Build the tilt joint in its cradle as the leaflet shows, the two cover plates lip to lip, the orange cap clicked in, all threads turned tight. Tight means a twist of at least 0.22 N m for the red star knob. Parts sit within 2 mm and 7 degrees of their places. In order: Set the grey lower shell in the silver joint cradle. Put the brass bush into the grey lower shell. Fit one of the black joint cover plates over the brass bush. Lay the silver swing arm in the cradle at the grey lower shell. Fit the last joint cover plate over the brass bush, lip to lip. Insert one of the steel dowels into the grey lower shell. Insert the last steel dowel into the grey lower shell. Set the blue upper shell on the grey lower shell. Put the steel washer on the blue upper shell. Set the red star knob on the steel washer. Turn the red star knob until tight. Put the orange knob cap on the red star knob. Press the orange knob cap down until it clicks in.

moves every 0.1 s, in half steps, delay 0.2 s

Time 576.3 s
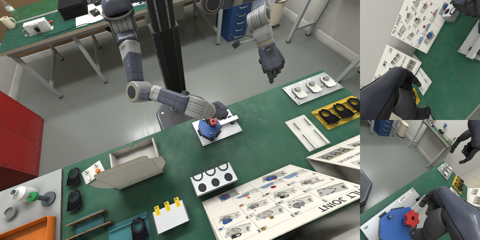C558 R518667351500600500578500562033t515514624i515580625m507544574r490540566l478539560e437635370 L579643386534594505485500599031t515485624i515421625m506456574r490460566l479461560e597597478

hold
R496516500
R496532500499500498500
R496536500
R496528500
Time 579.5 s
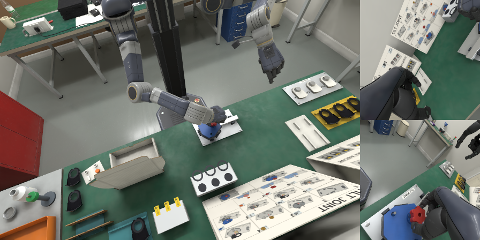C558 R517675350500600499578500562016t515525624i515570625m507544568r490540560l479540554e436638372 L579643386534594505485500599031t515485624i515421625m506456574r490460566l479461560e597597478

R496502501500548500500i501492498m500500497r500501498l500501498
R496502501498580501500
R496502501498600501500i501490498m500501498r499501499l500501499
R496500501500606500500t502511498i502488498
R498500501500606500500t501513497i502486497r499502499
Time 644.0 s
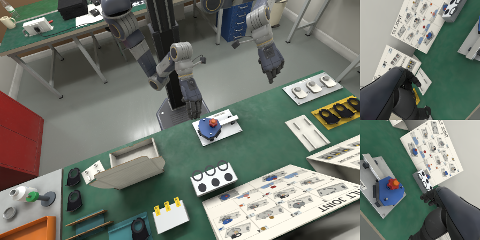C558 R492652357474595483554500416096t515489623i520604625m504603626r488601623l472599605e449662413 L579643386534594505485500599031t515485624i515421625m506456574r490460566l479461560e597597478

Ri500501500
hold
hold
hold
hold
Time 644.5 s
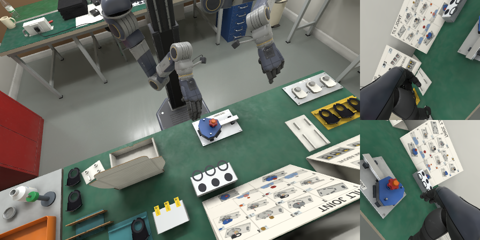C558 R492652357474595483554500416096t516488623i521605625m504606625r488607622l472605602e449662413 L579643386534594505485500599031t515485624i515421625m506456574r490460566l479461560e597597478

hold
hold
hold
hold
hold
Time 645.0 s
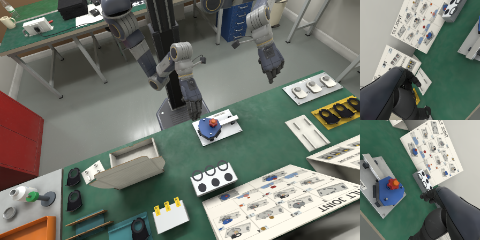C558 R492652357474595483554500416096t516488623i521604625m504606625r488607622l472605602e449662413 L579643386534594505485500599031t515485624i515421625m506456574r490460566l479461560e597597478

done
